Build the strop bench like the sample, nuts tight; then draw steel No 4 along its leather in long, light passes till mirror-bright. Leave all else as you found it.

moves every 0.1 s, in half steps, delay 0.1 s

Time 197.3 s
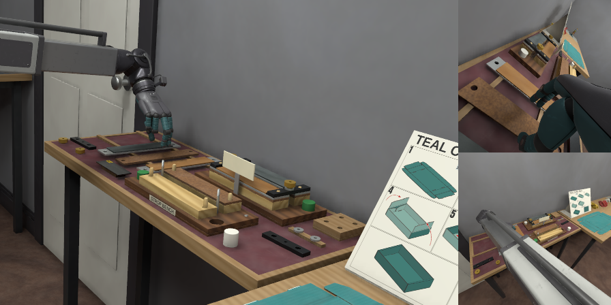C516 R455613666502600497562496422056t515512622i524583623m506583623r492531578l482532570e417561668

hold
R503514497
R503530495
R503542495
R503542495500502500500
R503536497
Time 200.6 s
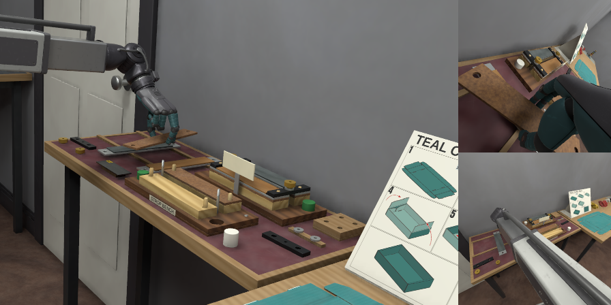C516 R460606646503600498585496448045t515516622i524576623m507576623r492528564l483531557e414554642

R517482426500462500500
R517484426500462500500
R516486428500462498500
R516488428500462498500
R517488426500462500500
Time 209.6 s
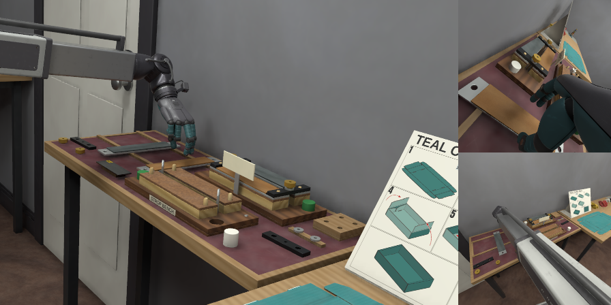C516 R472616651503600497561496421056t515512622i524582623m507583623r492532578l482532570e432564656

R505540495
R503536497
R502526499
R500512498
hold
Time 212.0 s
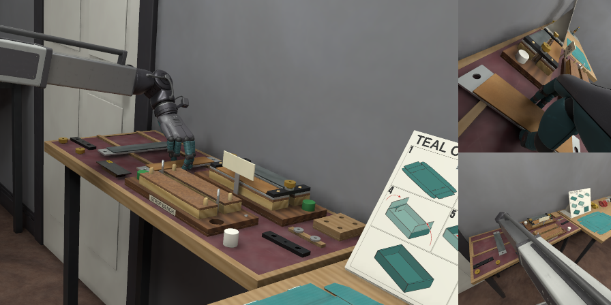C516 R472624650503600497561496421045t515516622i524576623m506576623r492528566l483530558e433571655

hold
R502500499
R502498499r499501498
R502484499
R501468496
R503450488500494500500
R503434480500486500500
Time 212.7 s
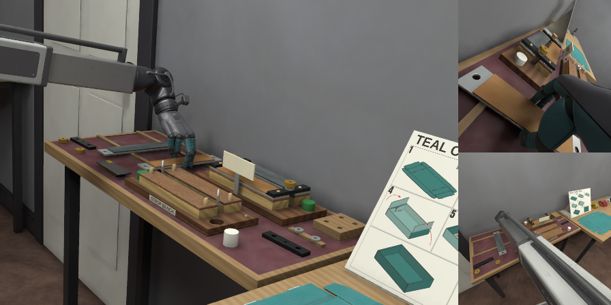C516 R472620650502600497562496421045t515516622i524576623m506576623r492529564l483531557e432565654

R503432466500476500500
R502438451500468500500
R498452444500464500500
R493462440500462500500
R491472438500462500500
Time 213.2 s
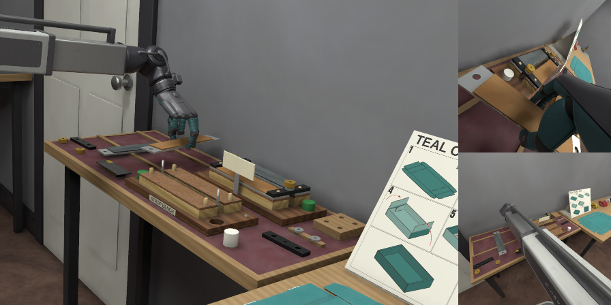C516 R472605639503600497580496440045t515516622i524576623m506576623r492529564l483531557e426553636

R491476440500462500500
R493480440500462500500
R495484439500462500500
R498486442502462500500
R504488445502462500500
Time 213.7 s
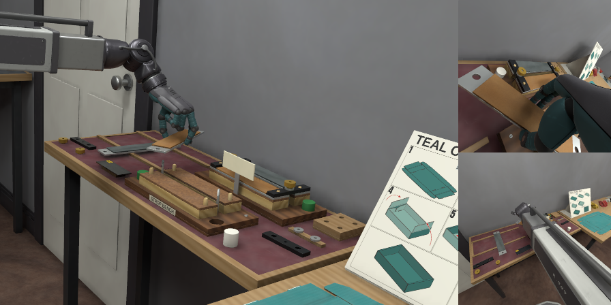C516 R470599623503600499596496473045t515516622i524576623m506576623r492529564l483531557e419548612

R511490447500462498500
R519492451500462498500
R525494453500462500500
R530496454500462500500
R534498455500462500500
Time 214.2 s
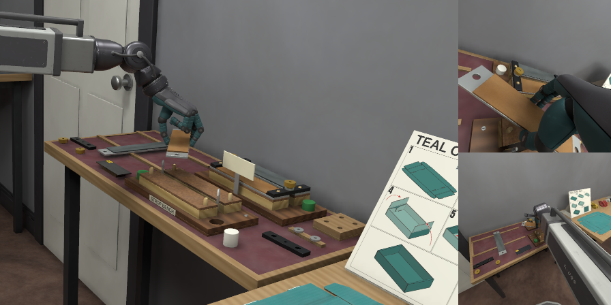C516 R474597609504600501600496509045t515516622i524576623m506576623r492529564l483531557e423547593

R536500458500462500500
R538502458500462500500
R536506458498462500500
R531514458498462500500
R527522459500464500500
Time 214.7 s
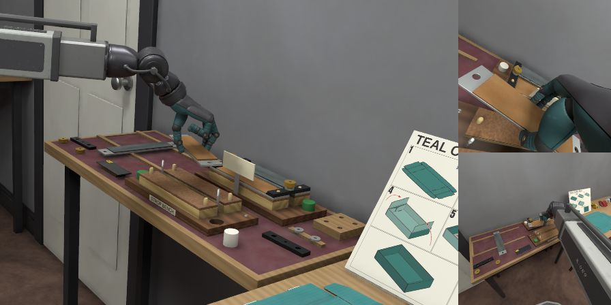C516 R483598598503600501590496543045t515516622i524576623m506576623r492529564l483531557e435548576

R520534464500470500500
R512542470500476500500
R506540483500486500500
R504532493
R500518498
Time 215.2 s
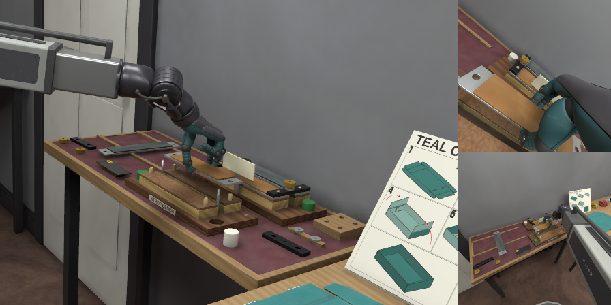C516 R487608591503600503579496561045t515516622i524576623m506576623r492529564l483531557e442557568

R500506500500500500500
hold
hold
hold
hold
R502502500
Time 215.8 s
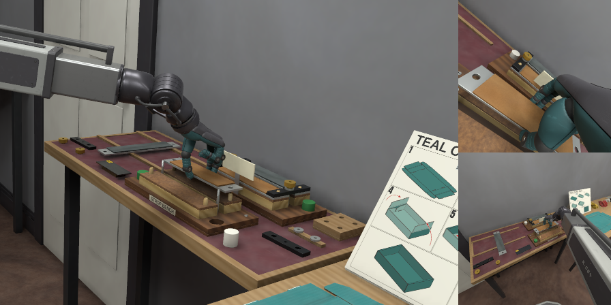C516 R487610591503600503579496561045t515516622i524576623m506576623r492529564l483531557e441557568

R501506502500500502500
R501508502
R502508500
R502508499
R502506499
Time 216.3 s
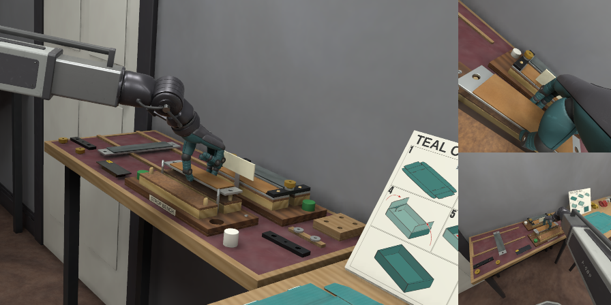C516 R487612591502600502579497561045t515516622i524576623m506576623r492529564l483531557e442559568

R501502502
R499502504
R498502501
R498502500
R500502498
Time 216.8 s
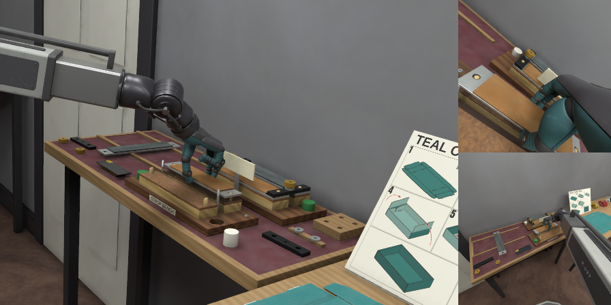C516 R487613591502600502579497561045t514516622i524576623m506576623r492529564l483531557e442560568

R503502497
R505502497
R502504499
R501508502
R500510502
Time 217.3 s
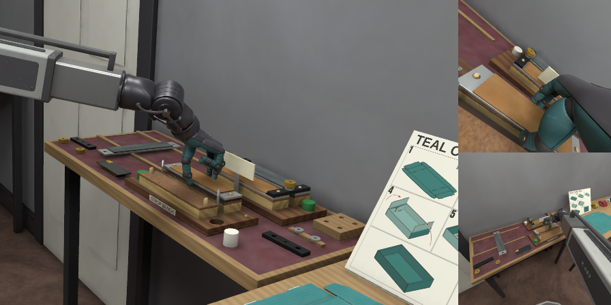C516 R487614591502600502579497561045t514516622i524576623m506576623r492529564l483531557e442561568

R500510500
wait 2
R500502500t502518496i499490499m500491498
Rt501508499i500496500m500496499r500500499
Rt500499500i500501500m500501500r500501500
Rr499500500
Rt500499500i500501500m500501500r499500500
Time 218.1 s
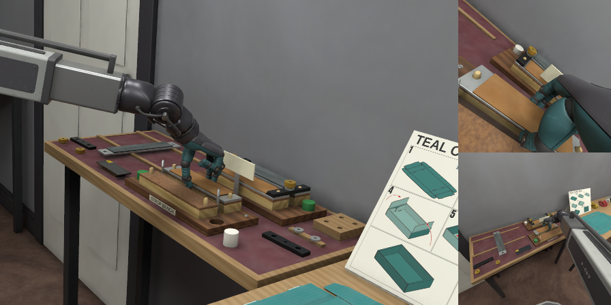C516 R487616591502600502579497561049t514514622i524578623m506578623r491529565l483531557e442562568

Rr500500499
Rt500498500i500502500m500502500
Rt500496500i500503500m500504500r500500499
Rm500503500
Rt500499500i500503500r500500502l500500502
R500496498
R500480498i500501500r500500502l500500502
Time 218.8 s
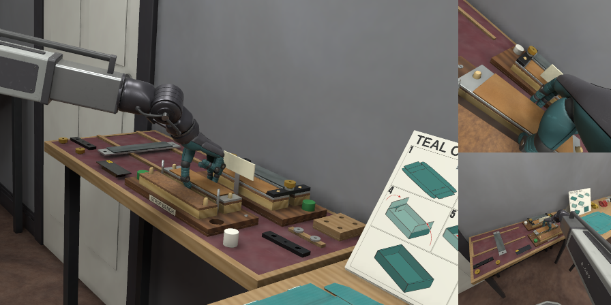C516 R487615591502600502579497561055t514512622i524582623m506581623r492529567l483531558e442562568

R500462500t500499500i500502500m500502500r500500503l500500502
R492456516500508500500t501500500r500500505l500499506
R482458539500518500500i500501500r500500505l500500505
R471472557500528500500r500501503l500500506
R466488568500534500500r500501503l500500505
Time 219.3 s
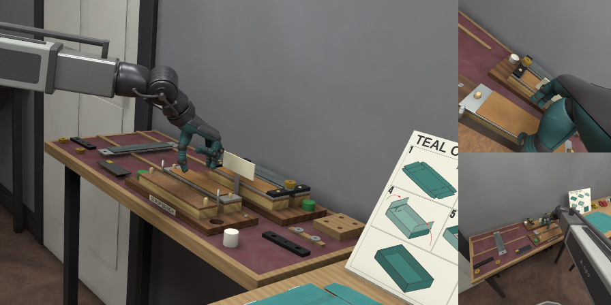C516 R483606598502600502586497551056t515512622i524583623m506583623r492529573l482531564e436554576

R464502575500536500500r500501503l500500505
R464506575500538500500r499501503
R462508575500538500500r499501503l500501502
R462508575502536500500l500501502
R464508575502536500500
